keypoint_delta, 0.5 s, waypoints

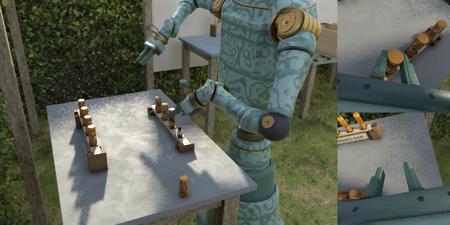R -131 441 1460, -67 65 -36, -46 1 89, 38. L 9 568 1163, -71 60 36, 45 -1 89, 25. Base. Camera 661, 0 44 90, 100 0 0

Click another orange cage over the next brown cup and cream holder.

R500500500 L500523499490501480511501522 B500500500
